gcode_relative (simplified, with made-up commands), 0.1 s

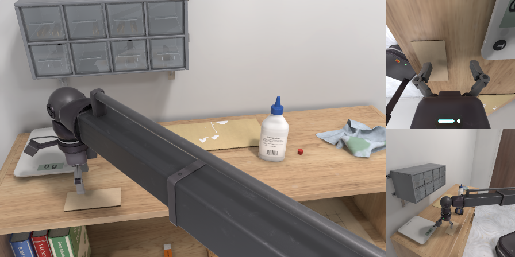R 978 -153 824, 0 0 -100, 71 -70 0, 70. Camera 388 218 1354, 51 -69 -52, -80 -60 -1

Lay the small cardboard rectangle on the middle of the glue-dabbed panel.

G91 G1 X-5.7 Y4.1 Z0.0 A0.0 B0.0 C0.0 S70.0
